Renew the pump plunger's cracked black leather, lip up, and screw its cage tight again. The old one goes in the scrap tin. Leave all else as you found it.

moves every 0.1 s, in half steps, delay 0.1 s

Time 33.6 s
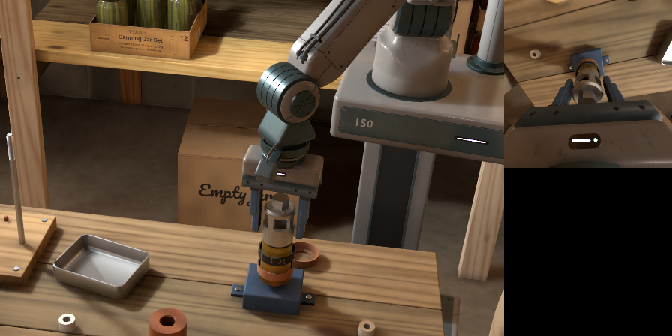C531 R519686509500600500410500543057e577572546

R500500500500584500500
R502500499500542500500
hold
hold
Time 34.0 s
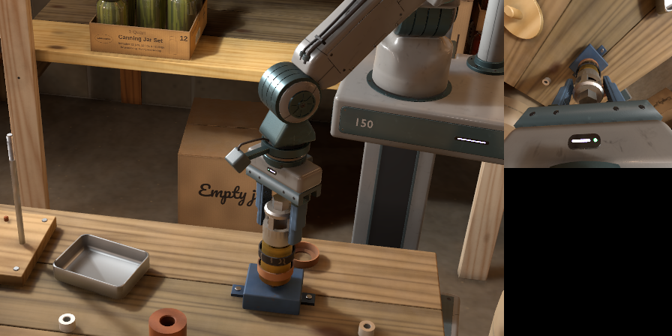C531 R519686509500600500433500574057e581574544

hold
R500500500500500500479
hold
hold
hold
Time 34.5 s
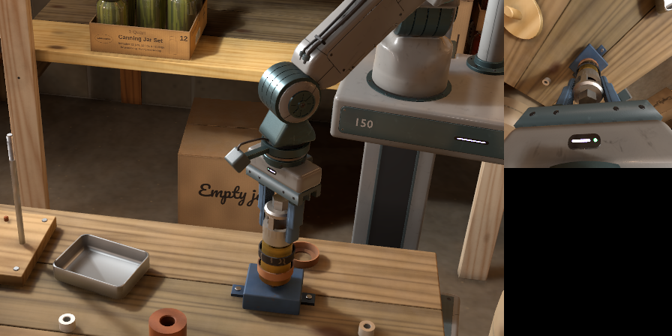C531 R519686509500600500433500574046e581575544

R500500500500476500500
R498500501500432500500
R498500501500402500500
R500500500500392500500
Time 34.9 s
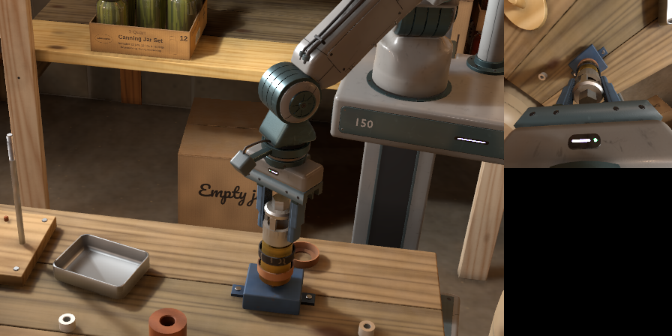C531 R519686509500600500413500549047e577572546

R500500500500392500500
R500500500498392501500
R500500500498392501500
R500500500498392501500
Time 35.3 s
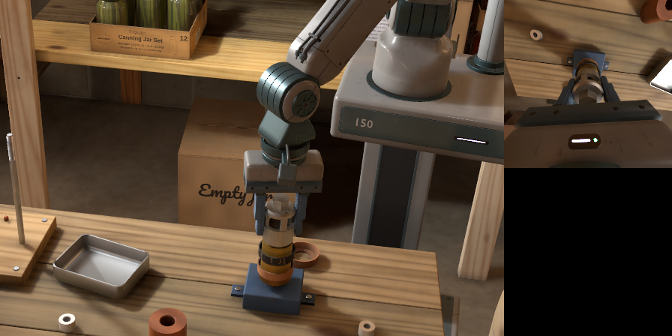C531 R519686509500600500404500472047e570569550

R500500500499392503500
R500498500499390503500
R500498500499390503500e461486526
R500498500498392501500
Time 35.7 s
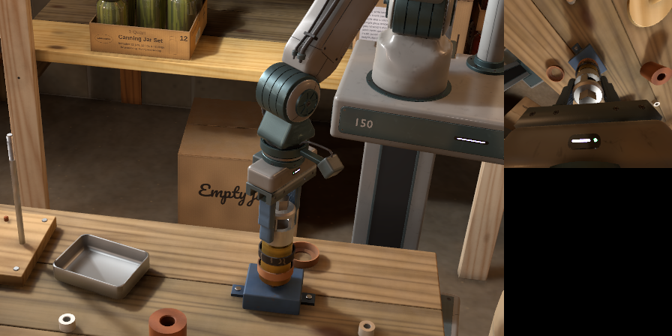C531 R519686509500600501454501411047e562566555

R500498500498392501500
R500498500498392501500
R501498502498392501500
R501498502498392501500
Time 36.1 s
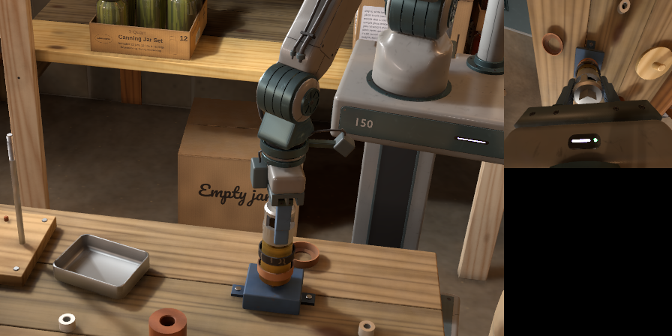C531 R519686509500600501532501405047e555565559

R501498502498392501500
R499498503498392501500
R499498503498392501500
R499498503498392501500
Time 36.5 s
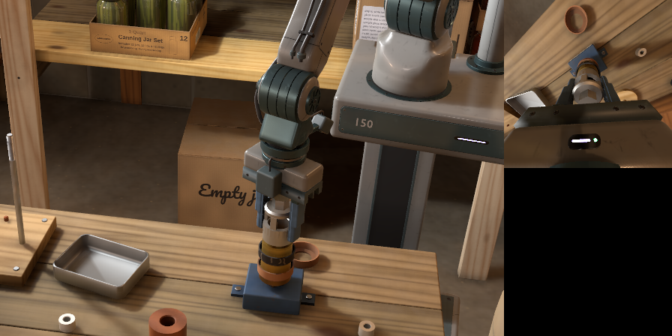C531 R519686509500600501590500457047e548565563

R499498503498390501500
R499498503498392501500
R499498503498392501500
R497498503498392501500
